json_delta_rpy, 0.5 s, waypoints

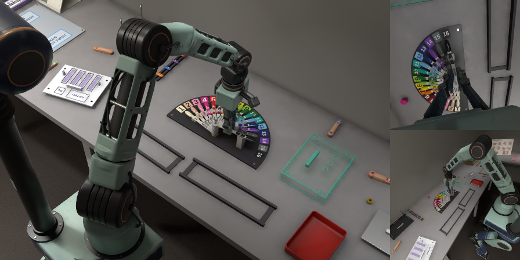R 530 56 80, 0 0 -100, -97 -23 0, 11. Base. Camera -277 -563 1238, 47 45 -76, 69 -72 0

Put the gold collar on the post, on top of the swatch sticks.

{"arm": {"position": {"x": -0.1, "y": -0.1, "z": 8.9}, "grip": 0.17}, "base": {"forward": 0.0, "left": 0.1, "turn_left": 0.0}}
